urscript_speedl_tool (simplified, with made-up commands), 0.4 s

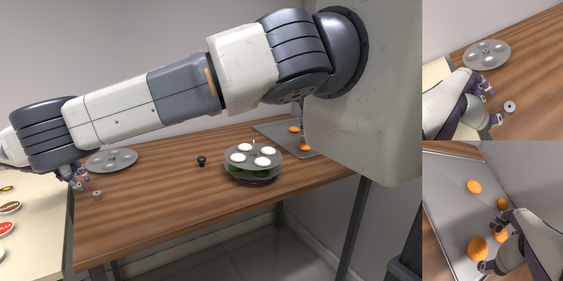R 366 415 936, 1 100 0, 57 0 82, 66, tips 15 6 125, 24 87 125, 6 87 125, -10 40 66, -21 39 59. L -396 423 646, 44 89 8, 17 0 -99, 21, tips 15 -22 124, 16 -72 125, 6 -43 74, -10 -40 66, -22 -39 60. Base. Camera 484, -1 42 91, 100 3 0

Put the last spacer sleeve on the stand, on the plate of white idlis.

right: speedl(in_tool([0.000, 0.000, 0.000, 0.00, 0.00, 0.00]), a=5)
right: rq_move(79)
right: set_thumb([0.000, 0.000, 0.000])
right: set_index([0.000, 0.000, 0.000])
right: set_middle([0.000, 0.000, 0.000])
right: set_ring([0.000, 0.000, 0.000])
right: set_little([0.000, 0.000, 0.000])
left: speedl(in_tool([0.012, 0.006, 0.053, 0.00, 0.01, 0.00]), a=5)
left: rq_move(198)
left: set_thumb([0.000, 0.000, 0.000])
left: set_index([0.000, 0.000, 0.000])
left: set_middle([0.000, 0.000, 0.000])
left: set_ring([0.000, 0.000, 0.000])
left: set_little([0.000, 0.000, 0.000])
set_base([0.000, 0.000, 0.000])
